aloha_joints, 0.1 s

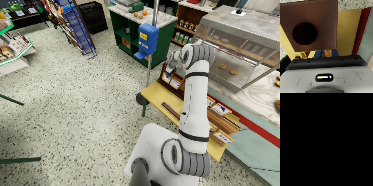R joints -19 56 75 0 49 -51, 684 215 123, 1 0 -100, 94 -34 1, 24. Torso joints 555. Base. Camera -14 181 812, 48 24 -84, 45 -89 0
[-0.333, 0.973, 1.308, -0.005, 0.848, -0.886, 0.22, 0.555, 0.000, 0.000, 0.000]

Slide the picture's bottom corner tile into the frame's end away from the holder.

[-0.333, 0.971, 1.310, -0.005, 0.846, -0.885, 0.29, 0.555, 0.000, 0.000, 0.000]
